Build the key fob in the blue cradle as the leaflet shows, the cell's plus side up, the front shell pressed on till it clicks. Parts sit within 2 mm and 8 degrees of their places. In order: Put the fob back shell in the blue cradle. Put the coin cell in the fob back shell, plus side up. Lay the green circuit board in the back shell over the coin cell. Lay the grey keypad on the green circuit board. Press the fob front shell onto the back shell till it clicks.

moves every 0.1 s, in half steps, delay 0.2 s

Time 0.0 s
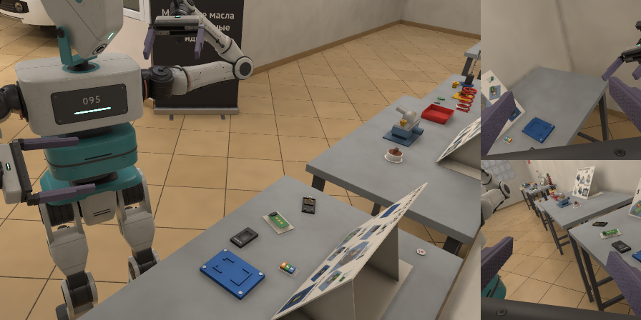C531 R418629449578517560549543424128e327672443 L460580514501529404400508501128e507613603

hold
B500500503
B500500509
B500500519
B500500528
L501500502 B500500537
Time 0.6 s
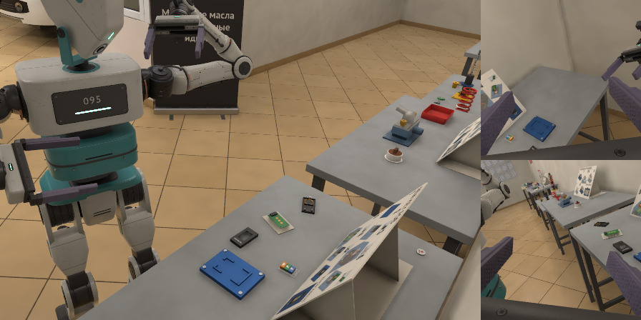C531 R420629450577517562551543426128e330672442 L460580516504529404400508498128e505613606

R501500502 B500500546
B500500554
B500500560
B500500565
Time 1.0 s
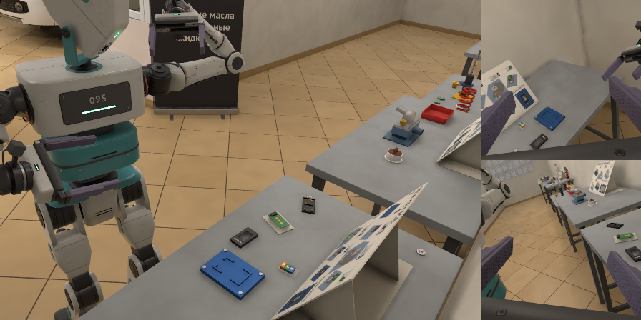C531 R431629455569517570559543432128e339672437 L462580525515529405401508487128e498613617

R502500499 B500500570
B500500575
B500500578
B500500579
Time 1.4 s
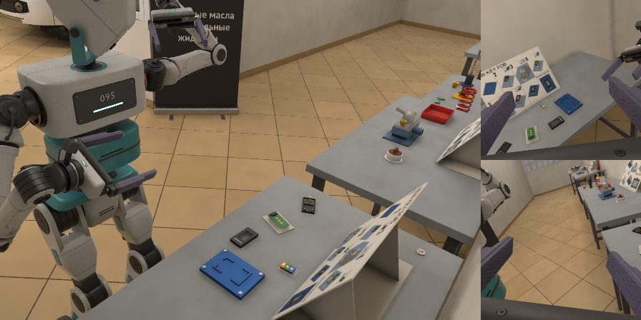C531 R447629466553517583572543446128e361672430 L464580542534529411406508467128e481613638

R498500501500500500500 L498500501 B500500580
B500500579
R500500500 B500500577
B500500575
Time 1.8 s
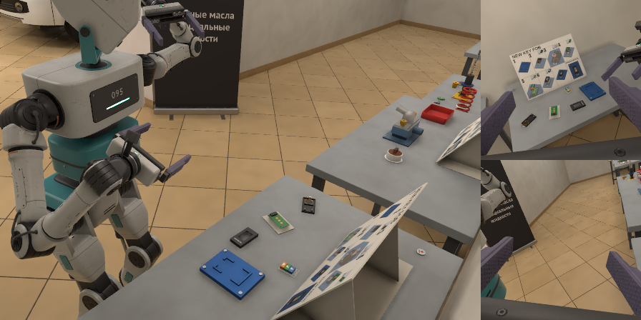C531 R465629487528517595584543467128e395672429 L460580564557529423419508443128e446613663

B500500571
B500500566
B500500560
L502500499 B500500553
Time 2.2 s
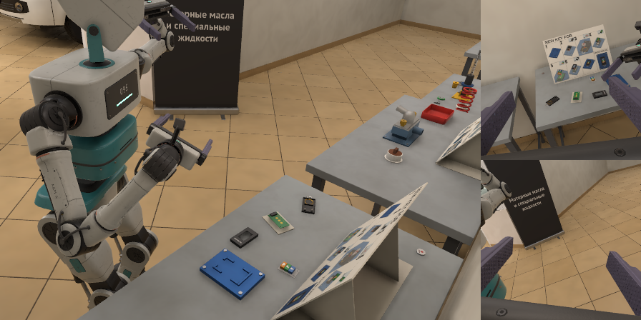C531 R474629503509517598589543484128e414672432 L454580578571529436431508428128e425613672

B500500546
B500500538
R499500498 B500500529
B500500519
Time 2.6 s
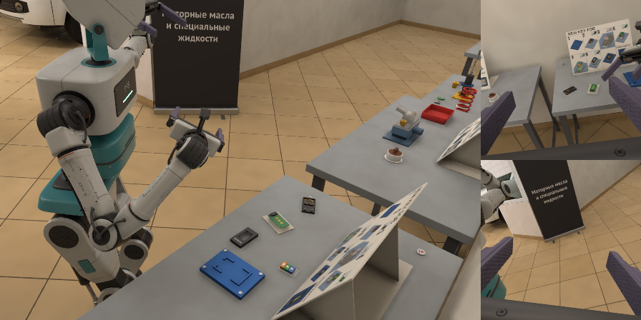C531 R479629519492517598590543500128e434672440 L446580590581529449445508417128e398613677

B500500510
R501500497 L502500499 B501500501
B504500491
B507500482
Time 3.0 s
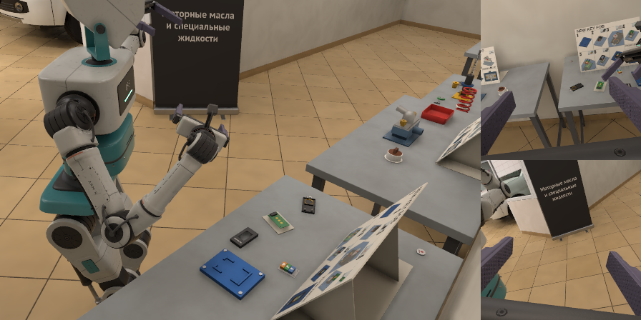C531 R479629522489517598590543503128e438672442 L445580592583529452448508415128e393613678

B511500473
B515499464
L501500497 B519499455
L502500496 B522499448
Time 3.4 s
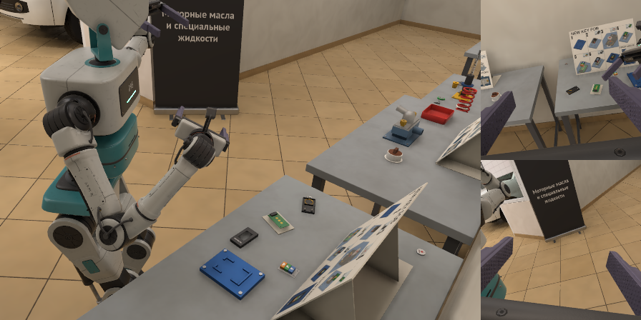C531 R481629516495517598590543497128e435672439 L451580588580529447442508419128e403613677

B525499442
R499500498 B527499435
B529498430
B531498426
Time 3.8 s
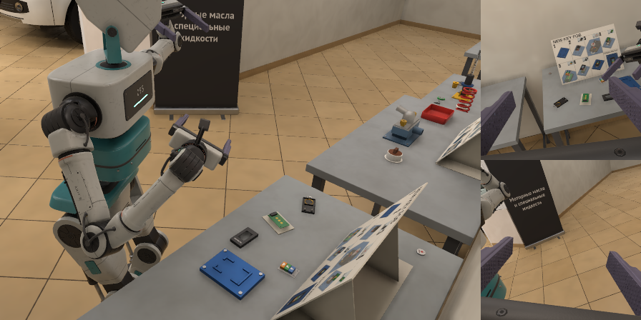C531 R486629500512517598588543482128e429672432 L469580575570529434430508429128e432613672

B532497423
B533497421
R500500500500502500500 L499500498 B533497420
B533498420
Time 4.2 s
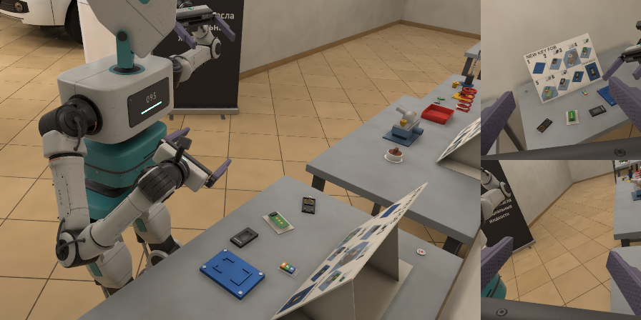C531 R488629476534517593582543462128e416672423 L489580553552529420415508448128e475613656

B532498422
B531498424
B530498428
B528498432
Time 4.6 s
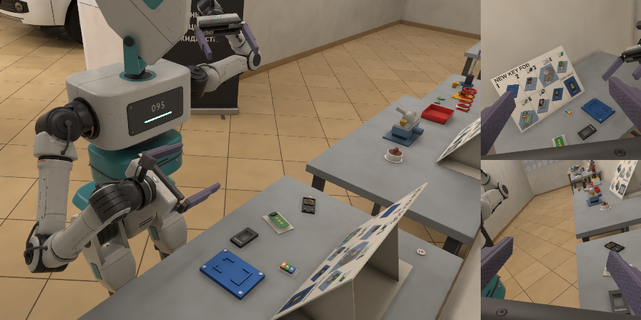C531 R483629448559517579568543441128e397673416 L504580522529529409404508472128e523613622

R500500500500498500500 B526498438
B523499444
B520499451
B517499459
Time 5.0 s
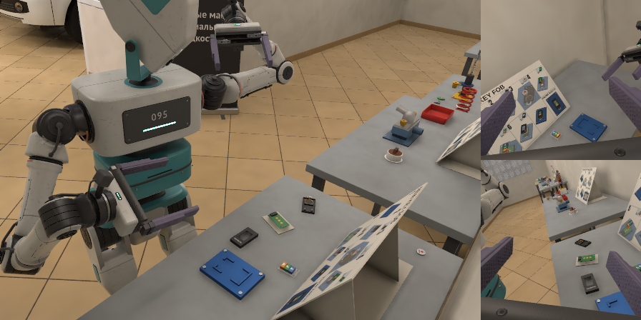C531 R475629429572517567556543429128e385672415 L510580498511529405401508492128e548613592

L499500503 B514500468
R501500502 B510500477
B506500486
L499498503
